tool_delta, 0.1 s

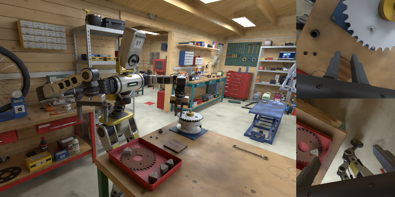R -248 288 674, 0 100 0, -100 0 7, 110. L 205 348 933, 0 100 0, 93 0 -37, 22. Base. Camera 500, 1 26 97, 100 -3 0

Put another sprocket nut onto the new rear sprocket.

R500500500 L473468517500500444500 B500500500
